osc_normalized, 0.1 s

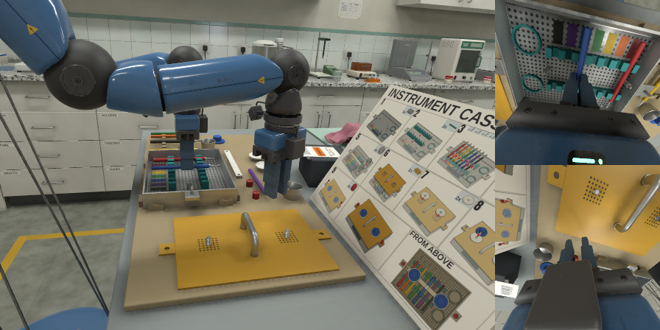R 598 -176 69, 0 0 -100, -87 -49 0, 18. L 437 1 57, 0 0 -100, 0 100 0, 9. Base. Camera 395 -731 355, 23 90 -38, 97 -23 6

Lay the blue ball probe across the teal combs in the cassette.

[0.000, 0.000, 0.000, 0.000, 0.000, 0.000, 0.62, 0.000, 0.000, -0.027, 0.000, 0.000, 0.000, 1.00, 0.000, 0.000, 0.000]
